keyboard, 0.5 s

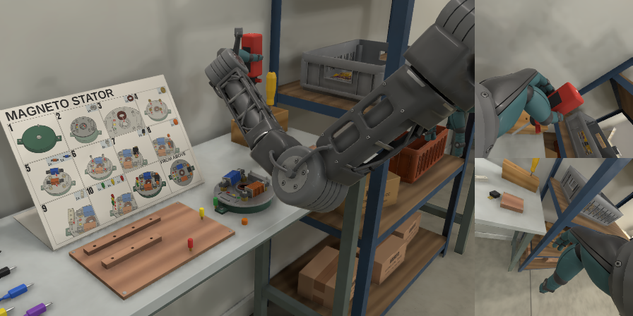R 505 421 1030, 0 100 0, -27 0 96, 86, tips 15 -4 125, 24 97 125, 6 98 125, -10 40 66. L 34 248 1196, 68 11 73, 73 -6 -68, 36, tips 14 -20 125, 21 -70 125, 5 -71 125, -12 -71 122. Base. Camera 529, 0 41 91, 100 -1 0

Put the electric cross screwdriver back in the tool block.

R> x1 L> d7 f13 w100 k1 e1 x15 thumb 1 0 -1 index 0 1 -1 ring -1 1 -1
